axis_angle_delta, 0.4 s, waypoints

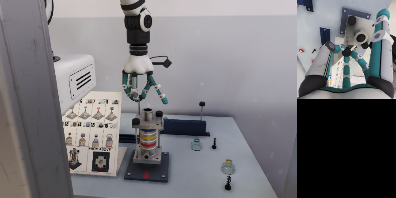R 414 -167 263, 2 2 -100, -72 69 0, 19, tips 0 -17 146, 100 -32 140, 11 14 146, -10 14 147, -89 -29 145. Base. Camera -326 -287 520, 94 11 -34, 11 -99 -1

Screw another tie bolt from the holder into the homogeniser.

position: 0.0 0.0 -5.1; rotation: -0.43 -0.89 -0.16 0.3; gripper: 0.5; thumb: 0.0 1.4 -0.8; index: 0.0 0.0 0.0; middle: -0.7 -0.9 -0.6; ring: 0.8 -1.2 -0.7; little: 0.0 0.0 0.0
base: 0.0 0.0 0.0
